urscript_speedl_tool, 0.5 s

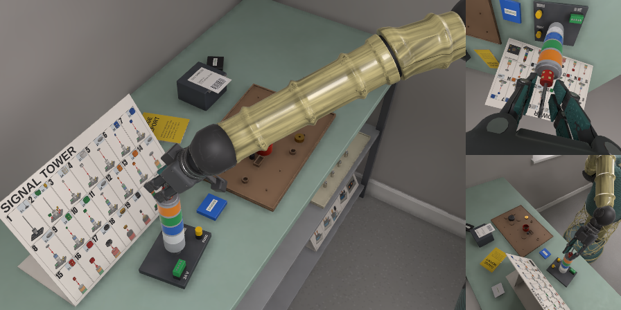R -148 854 702, -51 80 32, -53 0 -85, 33. Base. Camera 1122, 0 74 68, 100 0 0

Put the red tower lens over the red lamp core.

speedl(in_tool([0.027, -0.001, -0.051, 0.00, 0.00, 0.00]), a=5)
rq_move(180)
set_base([0.000, 0.000, 0.000])
